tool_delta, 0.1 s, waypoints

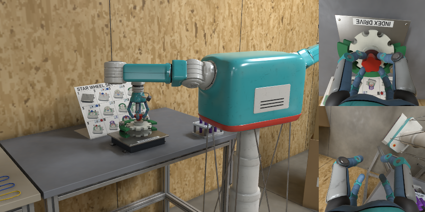R 630 492 1895, 1 100 0, -96 1 -27, 56, tips 0 -35 123, 34 0 123, 0 35 123, -34 0 123. L -108 491 1672, 0 100 0, -7 0 -100, 39, tips 0 25 122, 25 0 123, 0 -27 123, -27 0 123. Base. Camera 1494, 0 25 97, 100 0 0

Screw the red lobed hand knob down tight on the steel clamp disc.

R500500501500500501499i500500500m500499500r500500500 L500500498500500474505t500504500i503500500m500497500r497500500 B500500500
